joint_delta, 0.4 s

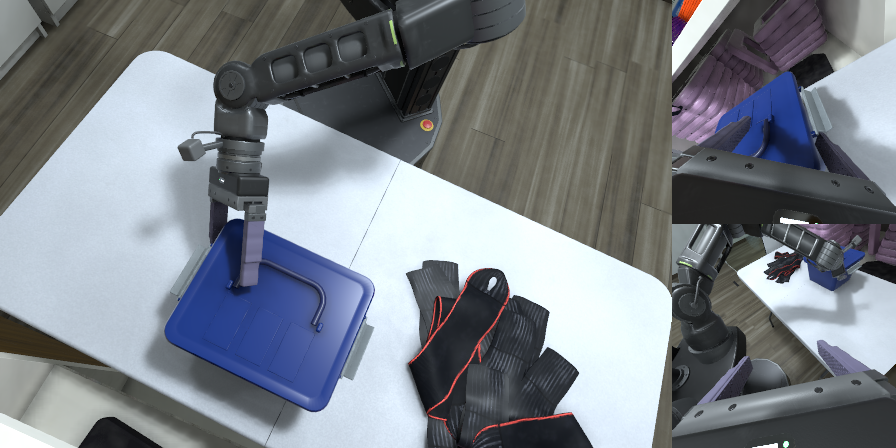R joints 6 11 26 106 23 69 87, 396 29 316, -21 67 -71, 96 27 -2, 110. L joints -115 -47 -123 98 51 -69 51, 593 591 130, 38 74 -55, 28 -66 -70, 110. Torso joints 486. Camera 579 798 797, -23 -29 -93, -92 39 10

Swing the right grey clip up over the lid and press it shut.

R500501500500500500500500 L504497530506503482566500
